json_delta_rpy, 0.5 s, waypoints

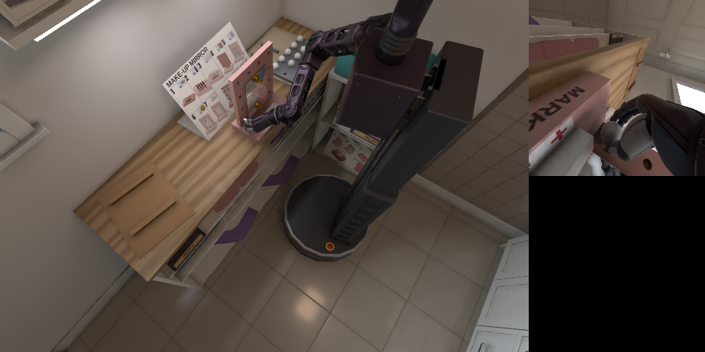R 462 -11 874, 83 -28 -48, 27 96 -10, 27, tips 14 20 104, 21 59 106, 6 58 105, -8 34 48, -18 34 43. Base. Camera 83 590 1817, 21 -38 -90, -91 -42 -4

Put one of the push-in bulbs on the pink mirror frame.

{"arm": {"position": {"x": 4.1, "y": -1.5, "z": 0.1}, "rotation": {"roll": 0.1, "pitch": 0.0, "yaw": -0.4}, "grip": 0.15, "thumb": {"thumb_x": 2.0, "thumb_y": 29.0, "thumb_z": -10.2}, "index": {"index_x": -2.4, "index_y": -15.8, "index_z": -4.4}, "middle": {"middle_x": -0.6, "middle_y": -14.5, "middle_z": -5.4}, "ring": {"ring_x": -0.1, "ring_y": 0.1, "ring_z": -0.2}, "little": {"little_x": 0.3, "little_y": 0.0, "little_z": 0.0}}, "base": {"forward": 0.1, "left": -0.1, "turn_left": 0.0}}
